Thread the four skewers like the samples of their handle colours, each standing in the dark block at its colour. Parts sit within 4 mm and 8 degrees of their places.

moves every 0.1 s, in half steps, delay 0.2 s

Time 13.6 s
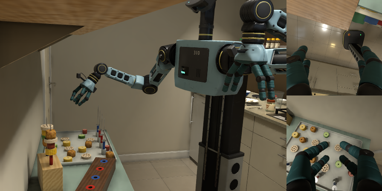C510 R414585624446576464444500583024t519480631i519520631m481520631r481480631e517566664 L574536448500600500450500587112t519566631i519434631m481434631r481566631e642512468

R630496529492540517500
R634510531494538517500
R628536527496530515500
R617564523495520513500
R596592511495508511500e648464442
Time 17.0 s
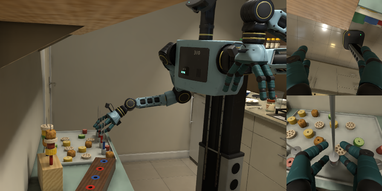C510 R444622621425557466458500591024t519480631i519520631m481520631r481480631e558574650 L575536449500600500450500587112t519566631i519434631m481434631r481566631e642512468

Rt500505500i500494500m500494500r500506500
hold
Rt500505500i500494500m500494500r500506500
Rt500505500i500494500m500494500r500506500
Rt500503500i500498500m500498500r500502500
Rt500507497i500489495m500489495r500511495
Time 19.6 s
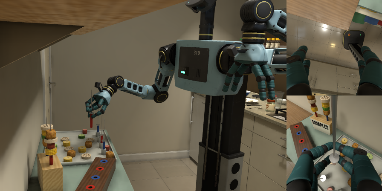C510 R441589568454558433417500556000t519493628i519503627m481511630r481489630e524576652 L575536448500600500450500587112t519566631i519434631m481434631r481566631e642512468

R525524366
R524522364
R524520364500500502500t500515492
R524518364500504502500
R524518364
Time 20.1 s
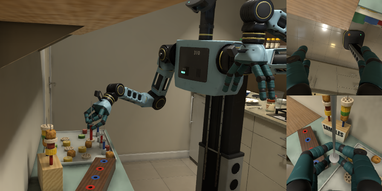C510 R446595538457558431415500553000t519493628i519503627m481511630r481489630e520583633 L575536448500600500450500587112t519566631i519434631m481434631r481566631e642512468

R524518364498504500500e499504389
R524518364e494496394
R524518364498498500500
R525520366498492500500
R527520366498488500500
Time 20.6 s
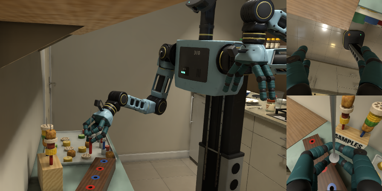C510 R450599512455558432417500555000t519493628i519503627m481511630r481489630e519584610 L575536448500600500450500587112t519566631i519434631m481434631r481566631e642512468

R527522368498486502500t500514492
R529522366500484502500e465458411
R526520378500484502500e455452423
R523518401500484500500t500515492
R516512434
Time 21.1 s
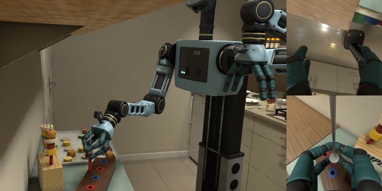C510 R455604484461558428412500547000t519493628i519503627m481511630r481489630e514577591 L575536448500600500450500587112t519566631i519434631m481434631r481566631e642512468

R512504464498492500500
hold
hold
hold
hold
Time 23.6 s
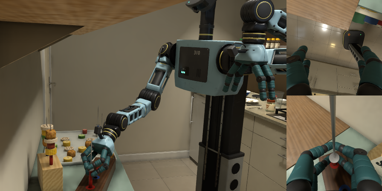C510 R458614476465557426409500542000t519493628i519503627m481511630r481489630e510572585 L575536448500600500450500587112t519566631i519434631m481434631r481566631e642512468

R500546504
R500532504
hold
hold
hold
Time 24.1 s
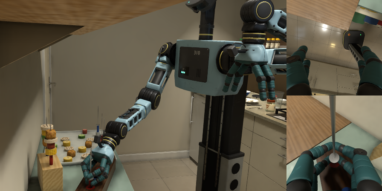C510 R457622475465557426409500542000t519493628i519503627m481511630r481489630e509570583 L575536448500600500450500587112t519566631i519434631m481434631r481566631e642512468

hold
Rt500511494i500482488m500473484r500527484
Rt500497500i500499498m500491494r500509494
Rt500480503i500521503m500514500r500486500
Rt500476503i500530504m500522501r500478501
Rt500479502m500525501r500476501
Rt500489501m500516501r500484501
Rm500506500r500494500
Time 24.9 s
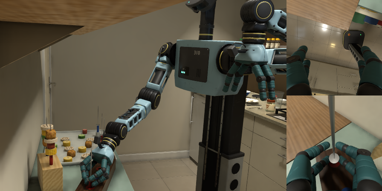C510 R457622475465557426409500542031t519474631i519522630m481523630r481476631e509570583 L575536448500600500450500587112t519566631i519434631m481434631r481566631e642512468

hold
R508496515t500499500
R519490538
R518484568500504498500
R503480598502508498500
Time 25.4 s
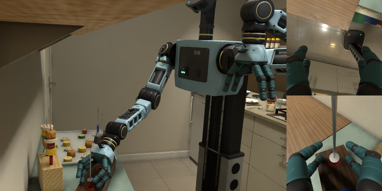C510 R458622477465557426409500542050t519467631i519533631m481533631r481466631e511572585 L575536448500600500450500587112t519566631i519434631m481434631r481566631e642512468

R479476615504514498500e517544593
R454476620506518497500e504530586
R435478618506522497500e494520573
R427480617505524495500
R425478617505524495500
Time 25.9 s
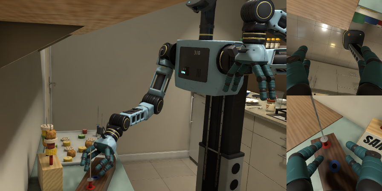C510 R455618497461560430413500549050t519467631i519533631m481533631r481466631e514581603 L575536449500600500450500587112t519566631i519434631m481434631r481566631e642512468

R425478617505524495500
R425478617508524497500
R425480619507524495500e482496554
R428482621507522495500
R430488623505520495500
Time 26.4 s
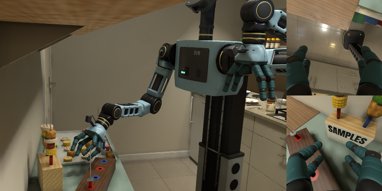C510 R439614520452564440422500563050t519467631i519533631m481533631r481466631e512582615 L575536448500600500450500587112t519566631i519434631m481434631r481566631e642512468

R432494625505518495500
R436500626505514495500
R440506628505512495500
R445512629505510493500
R447518629505508493500e482476569
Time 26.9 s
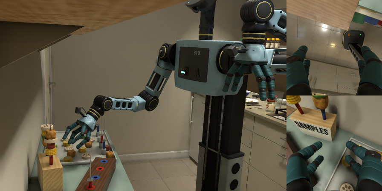C510 R424612546447568449431500572050t519467631i519533631m481533631r481466631e508580628 L575536448500600500450500587112t519566631i519434631m481434631r481566631e642512468

R451522631507504493500
R453526630507504493500
R453526632
R453526630505504493500
R455526630505504493500
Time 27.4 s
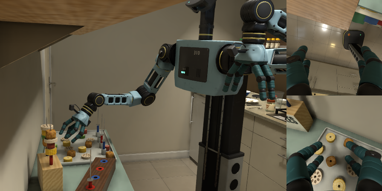C510 R413617572449573455434500575050t519467631i519533631m481533631r481466631e505575642 L575536448500600500450500587112t519566631i519434631m481434631r481566631e642512468

R458522620
R465518601504502496500
R476512571504502498500
R487506540
R496502517
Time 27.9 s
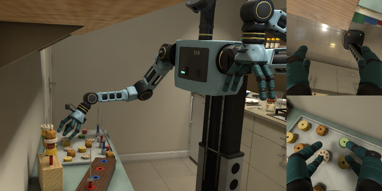C510 R404622597451576458436501576050t519467631i519533631m481533631r481466631e502570648 L575536449500600500450500587112t519566631i519434631m481434631r481566631e642512468

hold
hold
hold
R504526504
R504550504
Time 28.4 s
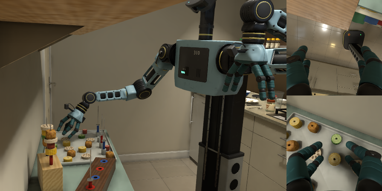C510 R403623600451577459436500577050t519467631i519533631m481533631r481466631e501569649 L575536448500600500450500587112t519566631i519434631m481434631r481566631e642512468

R504564504
R502556502
R502536502
R502518500
hold
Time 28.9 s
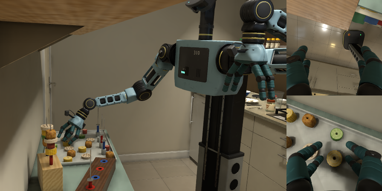C510 R403633600451577459436500577050t519467631i519533631m481533631r481466631e501571645 L574536448500600500450500587112t519566631i519434631m481434631r481566631e642512468

hold
hold
Rt500506500i500495500m500494500r500506500
Rt500510500m500490500r500511500
Rt500505500i500495500m500494500r500507500
Rt500505500i500495500m500495500r500505500
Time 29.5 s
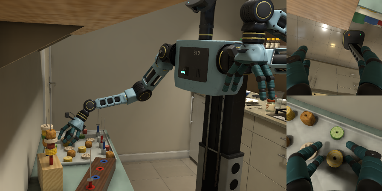C510 R403634600451577459436500577046t519469631i519531631m481531631r481468631e501571644 L575536449500600500450500587112t519566631i519434631m481434631r481566631e642512468

Rt500503500i500495500m500496500r500503500
Rt500501500i500498500m500499500r500501500
Rt500505499i500491498m500491498r500510498
Rt500511496i500482494m500481494r500520493
R502494502t500515495i500478492m500476492r500525491
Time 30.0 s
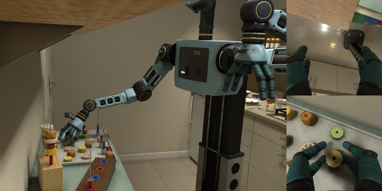C510 R403634600451577459436500577034t519476631i519526631m481526631r481474631e501571644 L575536449500600500450500587112t519566631i519434631m481434631r481566631e642512468

R502472500t500497501i500503501m500498500r500501500
R507448491500498500500i500511504
R520434461500494500500
R536434427500492500500r500503500
R551442401500490500500m500497500
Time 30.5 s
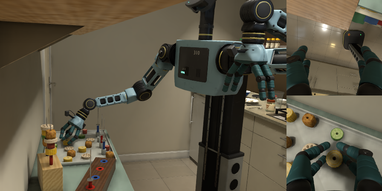C510 R404629599451577459436500577023t519479631i519518630m481525631r481475631e502571647 L574536449500600500450500587112t519566631i519434631m481434631r481566631e642512468

R557448387500488500500m500496500e507510487
R561452382498486500500r500504499
R560454380498486500500r500505499
R560456380498486500500m500495499
R560456380498486500500
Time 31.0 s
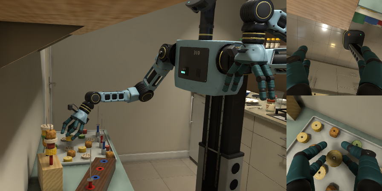C510 R414617578454577456430500572030t519477631i519523631m481525632r481475632e504573644 L575536448500600500450500587112t519566631i519434631m481434631r481566631e642512468

R561456382500486498500r500506499
R561456382500486498500r500506498
R561456382500486500500m500494498
R561456382498486500500r500507498
R561456382498486500500m500493498e486504431
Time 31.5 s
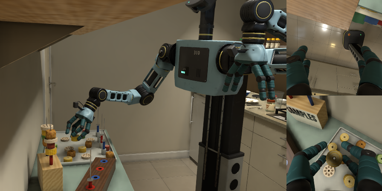C510 R427609553459577451424500564030t519477631i519523631m481525632r481475632e503576633 L575536448500600500450500587112t519566631i519434631m481434631r481566631e642512468

R561456382498486500500e483500427
R561456382500486500500r500507498
R561456382500486500500m500493498r500508498
R561454382498486500500m500492498
R561454384498486500500
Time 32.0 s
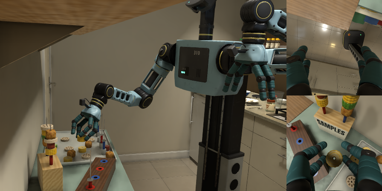C510 R440600528464577448418500557030t519477631i519523631m481525631r481475631e500577617 L575536448500600500450500587112t519566631i519434631m481434631r481566631e642512468

R561454384498488500500r500508498
R561454384500488500500
R561454384500486500500m500491498r500509498e493466408
R559456386498486500500e496460410
R551462403498488500500
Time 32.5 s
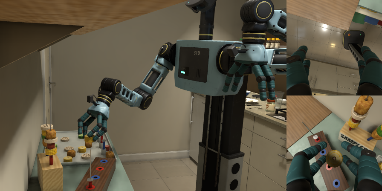C510 R453591503469577445413500549030t519477631i519523631m481524631r481476631e500572598 L575536448500600500450500587112t519566631i519434631m481434631r481566631e642512468

R542470425498490500500r500510498
R525480457
R514488480m500490498
hold
hold
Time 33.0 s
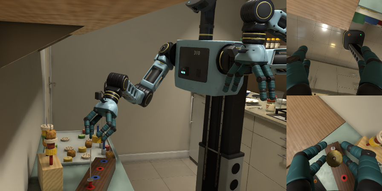C510 R462585485473577442410500543030t519477631i519523631m481524631r481476631e500567586 L575536448500600500450500587112t519566631i519434631m481434631r481566631e642512468

Rm500490497r500511497
Rm500489497
R495500491
R482500468
R474500451r500512497
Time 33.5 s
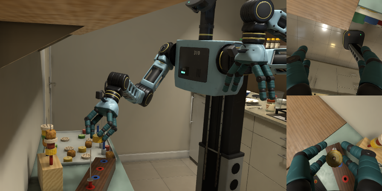C510 R462584484473577442409500542030t519477631i519523631m481524631r481476631e500566586 L575536448500600500450500587112t519566631i519434631m481434631r481566631e642512468

R472504449m500489497
R479508460
R488512479
R497516494m500488497
R500520504r500513496
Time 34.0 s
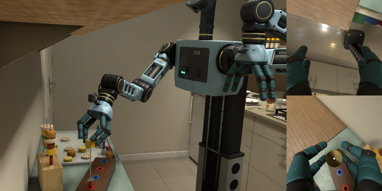C510 R457586475473577442409500542030t519477631i519523631m481524631r481476631e499559577 L575536448500600500450500587112t519566631i519434631m481434631r481566631e642512468

R500532504
R500550504
R500566502m500488496r500513496
R502574504m500487496
R502576504r500514496
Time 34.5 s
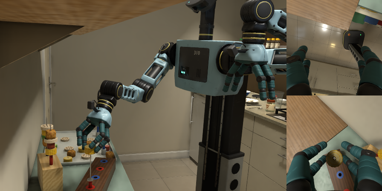C510 R457596475473577442409500542030t519477631i519523631m481524631r481476631e501560578 L575536448500600500450500587112t519566631i519434631m481434631r481566631e642512468

R503576506
R503576506
R500574504
R500560504
R500536504m500486496
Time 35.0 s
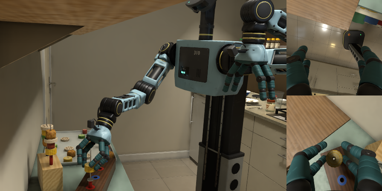C510 R457610475473577442409500542030t519477631i519523631m481524631r481476631e503562577 L575536448500600500450500587112t519566631i519434631m481434631r481566631e642512468

hold
Rr500515496
hold
hold
Rr500515495
Rt500494500i500506500m500491497r500509496
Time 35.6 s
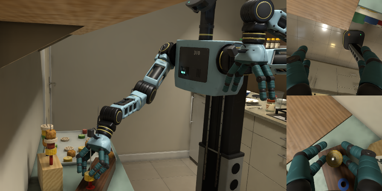C510 R457615475473577442409500542030t519477631i519523631m481524631r481476631e504561576 L575536448500600500450500587112t519566631i519434631m481434631r481566631e642512468

Rt500492500i500508500m500495497r500506497
Rm500496497r500505497
Rm500497498r500504498
Rm500498499r500502499
Rm500499499r500501499
R503496508m500499500r500500499
R511484521m500501500r500499500
R517468542500502500500r500498501e498542551
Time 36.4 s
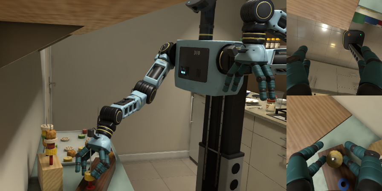C510 R457615475473577442409500542045t519469631i519531631m481526630r481475630e504561576 L575536448500600500450500587112t519566631i519434631m481434631r481566631e642512468

R515458575500510500500m500502501r500497501e499558579
R504454602500520500500m500504501r500496501
R486464620500530498500m500504501r500496501
R467476629500540498500
R457486630500546500500
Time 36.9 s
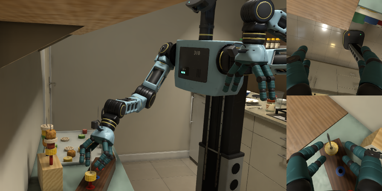C510 R458608487469576444412500548046t519469631i519531631m481528631r481472630e504573592 L575536448500600500450500587112t519566631i519434631m481434631r481566631e642512468

R451490629500548500500m500501500
R449490629502550500500m500501500e516524565
R449488629502550500500e513518561
R451488631502550502500e513516557
R451488631502550502500e514514553
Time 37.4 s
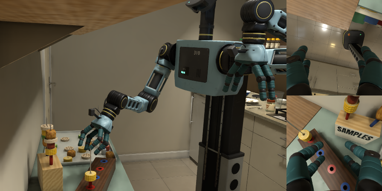C510 R449605513453577456432501573046t519469631i519531631m481530631r481469631e508579607 L575536448500600500450500587112t519566631i519434631m481434631r481566631e642512468

R449490631500550502500e514510549
R449490631500550500500e511508543
R449490631502550500500e511506539
R451490631502550500500e508504535
R451488631502550500500e506502534
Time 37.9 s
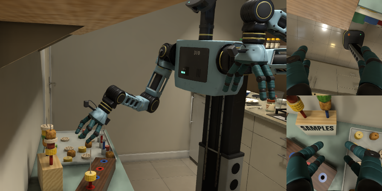C510 R438603540441577474461501592046t519469631i519531631m481531631r481469631e510582617 L575536448500600500450500587112t519566631i519434631m481434631r481566631e642512468

R451490631502550500500e503500530
R451488633502550502500e501498526
R451490633502550502500e497498525
R453490632500550502500e495496523
R453492632500550500500e492496519
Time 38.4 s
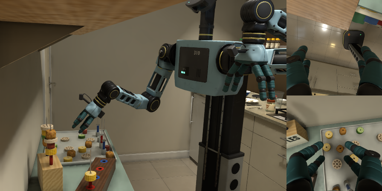C510 R427601567436577496494501600046t519469631i519531631m481531631r481469631e511582624 L575536448500600500450500587112t519566631i519434631m481434631r481566631e642512468

R457496634500550500500e492494519
R463504635502550500500e494494517
R470512636502550500500e496496521
R476520638502550500500e498496520
R484530635502550500500e503498522
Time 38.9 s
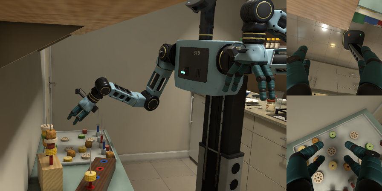C510 R417601597439577520532501595046t519469631i519531631m481531631r481469631e510581628 L575536448500600500450500587112t519566631i519434631m481434631r481566631e642512468

R490538634502548500500
R497546633502546500500
R503550631500546502500
R505552630500544502500
R507554630500544502500e502496520
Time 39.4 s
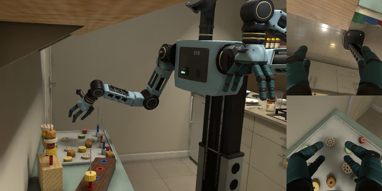C510 R415608624450577539561500579046t519469631i519531631m481531631r481469631e512581633 L575536448500600500450500587112t519566631i519434631m481434631r481566631e642512468

R507556630502544500500e496494515
R507554626502544500500e492498497
R507548610500538500500e491498489
R508538584500530500500
R506524552500518500500
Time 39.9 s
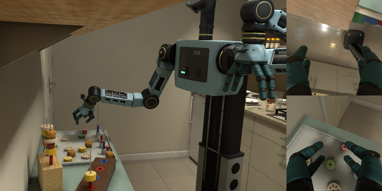C510 R416618648462577552581500559046t519469631i519531631m481531631r481469631e511580634 L575536449500600500450500587112t519566631i519434631m481434631r481566631e642512468

R505512528
hold
hold
hold
hold
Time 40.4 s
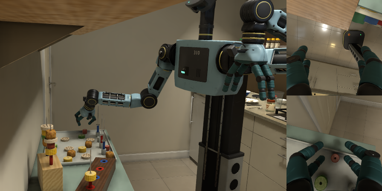C510 R417623657468577555587500550046t519469631i519531631m481531631r481469631e510580634 L575536448500600500450500587112t519566631i519434631m481434631r481566631e642512468

R502510502t500503499i500495499m500495499r500505499
R502520504t500512497i500481495m500482496r500518495e500504486
R502536504t500505499i500492499m500492499r500508499e501506476
R502546504t500514497i500479494m500479494r500521494
R502548502t500495502i500508502m500507502r500492502
R502544502t500495502
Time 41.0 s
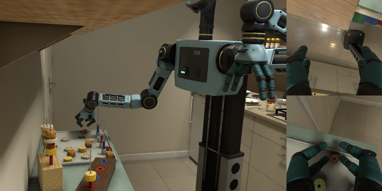C510 R417628657468577555587500550025t519478629i519518629m481519629r481482629e510580631 L575536449500600500450500587112t519566631i519434631m481434631r481566631e642512468

R502530502
Rm500508502
hold
hold
Rm500501500
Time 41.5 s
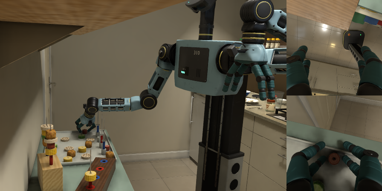C510 R417634657468577555587500550038t519473631i519527631m481528631r481473631e510580630 L575536449500600500450500587112t519566631i519434631m481434631r481566631e642512468

hold
Rt500505500i500490501m500494500r500510501
Rm500495500
Rt500505500i500495500m500495500r500504500
Rt500505500i500496500m500494500r500504500
Rt500505500m500494500
Rt500503499i500495499m500496499r500505499
